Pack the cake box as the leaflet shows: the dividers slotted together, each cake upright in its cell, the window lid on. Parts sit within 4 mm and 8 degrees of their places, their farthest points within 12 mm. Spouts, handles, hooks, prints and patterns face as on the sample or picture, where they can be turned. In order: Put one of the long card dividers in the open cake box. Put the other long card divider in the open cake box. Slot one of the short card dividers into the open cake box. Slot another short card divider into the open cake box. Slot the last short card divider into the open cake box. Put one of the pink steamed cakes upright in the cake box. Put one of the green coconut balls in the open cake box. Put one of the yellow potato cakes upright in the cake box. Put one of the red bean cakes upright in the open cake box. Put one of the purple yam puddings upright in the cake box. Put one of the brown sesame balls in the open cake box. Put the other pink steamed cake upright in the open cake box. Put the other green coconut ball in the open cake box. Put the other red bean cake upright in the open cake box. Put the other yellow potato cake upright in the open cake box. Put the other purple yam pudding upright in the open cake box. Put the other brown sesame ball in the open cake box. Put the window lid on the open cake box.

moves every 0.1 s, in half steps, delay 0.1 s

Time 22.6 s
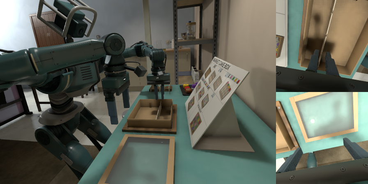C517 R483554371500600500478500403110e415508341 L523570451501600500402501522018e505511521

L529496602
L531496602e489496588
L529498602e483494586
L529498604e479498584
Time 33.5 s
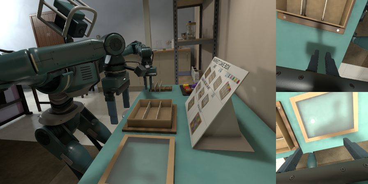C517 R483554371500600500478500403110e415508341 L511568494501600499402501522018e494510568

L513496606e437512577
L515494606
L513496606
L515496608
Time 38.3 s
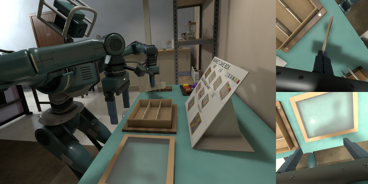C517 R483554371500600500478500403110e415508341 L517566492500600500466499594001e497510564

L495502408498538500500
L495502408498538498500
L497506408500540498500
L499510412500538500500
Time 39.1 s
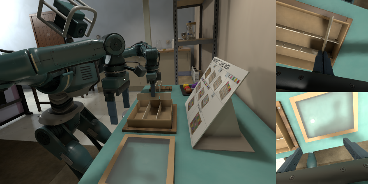C517 R483554371500600500478500403110e415508341 L515569456499600500520500598001e506511530

L500500500500500500500
hold
L500502500
L498512502
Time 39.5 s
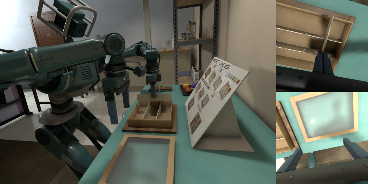C517 R483554371500600500478500403110e415508341 L515569454500600500522500598001e506511529

L496524504500498500500
L496530504
L498530502
L500530500
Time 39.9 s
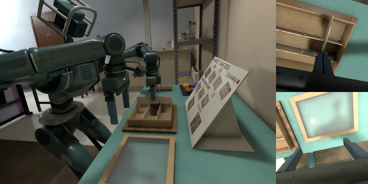C517 R483554371500600500478500403110e415508341 L515573455500600500521500598001e506513529

L500530500
L498532500
L500532500
L500530500
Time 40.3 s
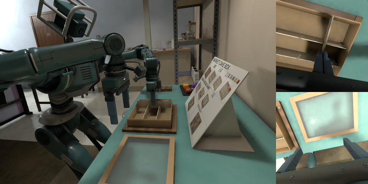C517 R483554371500600500478500403110e415508341 L515579455500600500521500598001e506517529

L498528500
L498518500
L500508500
hold
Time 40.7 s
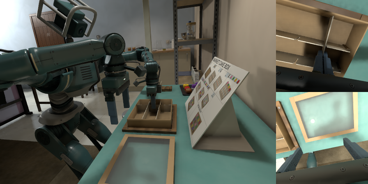C517 R483554371500600500478500403110e415508341 L515584455500600500521500598001e506519528

hold
L500504500500500500513
hold
hold
hold
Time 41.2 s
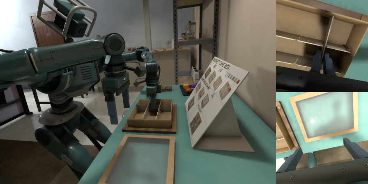C517 R483554371500600500478500403110e415508341 L515585455500600500521500598012e506520528

L500490500
L500476500e500482498
Re500500500 L500458500e498472502
L502442500e498468500
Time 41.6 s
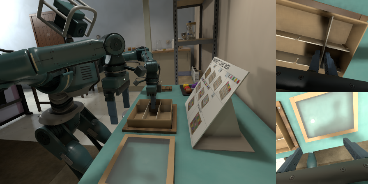C517 R483554371500600500478500403110e415508341 L515583455500600500521500598014e506518529

L504444518500492500504e496470522
L511452550500476500500
L515472578502464500500
L519484588500460500500
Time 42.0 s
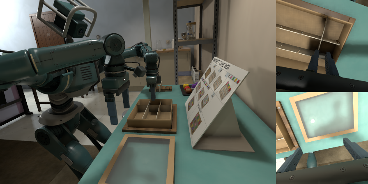C517 R483554371500600500478500403110e415508341 L516572459500600500514500599018e505512534

L519492588500460500500
L519496590500460502500e479496580
L519496590502460502500e475494576
L519496590502460500500e471496574
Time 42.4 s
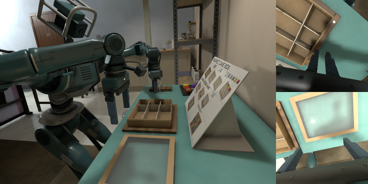C517 R483554371500600500478500403110e415508341 L520569478500600500484500599018e502511551

L517496588500462500500e467504574
L519496590500460500500e463502572
L519498590502460500500
L519496588502460500500
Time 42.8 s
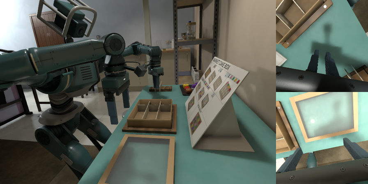C517 R483554371500600500478500403110e415508341 L524568498500600500456500590018e495511567

L519496588500462500500
L519496590500462500500
L519496588502460500500
L519494588502460500500e460502542
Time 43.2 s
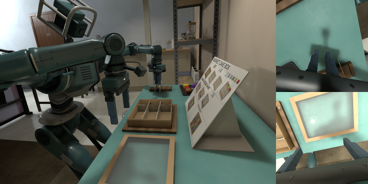C517 R483554371500600500478500403110e415508341 L527568517500600500432500573018e486513580

L519496590500460500500e458500540
L517500590500462500500
L519502590502460500500
L519506590502460500500
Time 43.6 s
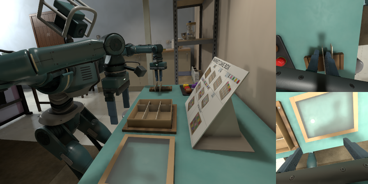C517 R483554371500600500478500403110e415508341 L531567536500600500414500550018e477514588

L517508582500464500500
L513510570500470500500
L509508546502480500500
L506504522502490500500
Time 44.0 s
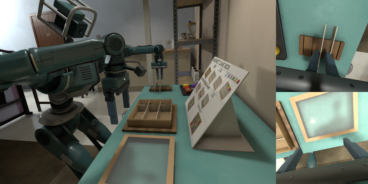C517 R483554371500600500478500403110e415508341 L535568553500600500403500526018e471516593

hold
hold
hold
L500516498
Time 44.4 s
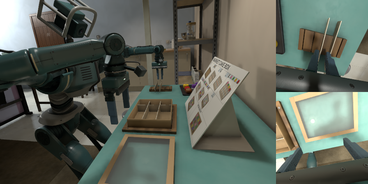C517 R483554371500600500478500403110e415508341 L535569556500600500402500521018e471516593

L500534496
L500548496
L500552498
L498548500e500504500
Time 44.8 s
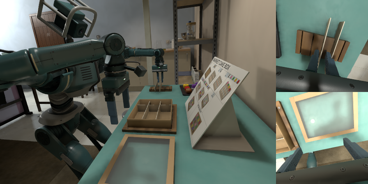C517 R483554371500600500478500403110e415508341 L535576555500600500402499522018e471518593

L498540500
L500522498
hold
hold
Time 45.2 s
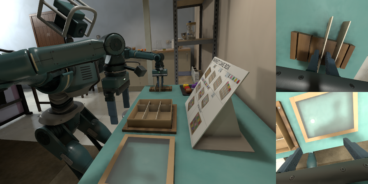C517 R483554371500600500478500403110e415508341 L535583555500600500402499522018e472519593

L500498502500500498482
hold
L500500500
hold
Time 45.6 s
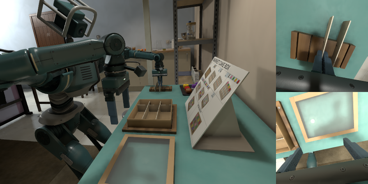C517 R483554371500600500478500403110e415508341 L535583555501600500402500522002e471519593

hold
hold
L500496500
L500478500
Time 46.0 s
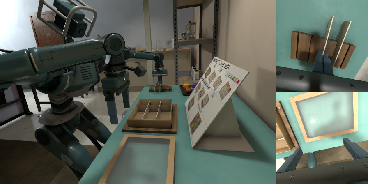C517 R483554371500600500478500403110e415508341 L535583555500600500402500522001e471519593

L500456500
L500434496
L498424488500498502500
L494440464500486500500
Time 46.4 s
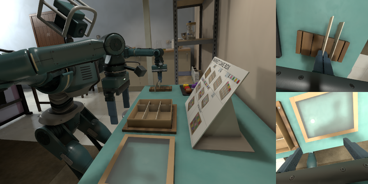C517 R483554371500600500478500403110e415508341 L535573555501600500402501521001e471517593

L489466440500474500500
L483486420500468502500e528484478
L481496408498464502500e534482472
L481500404498462500500
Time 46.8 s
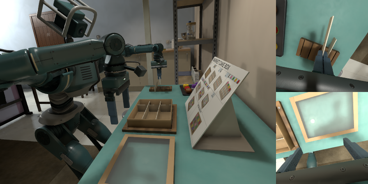C517 R483554371500600500478500403110e415508341 L532566541500600501400500503001e475514590

L479502404500462500500
L481500404500464500500
L481500404498464500500
L479500404498462500500e543484448
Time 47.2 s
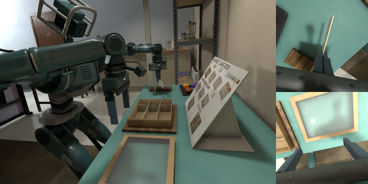C517 R483554371500600500478500403110e415508341 L528566520500600501403500476001e483512583

L479500406498462502500e543478440
L481500406500462502500e543484436
L481500404500462500500e541490434
L481500406498462500500e537490430
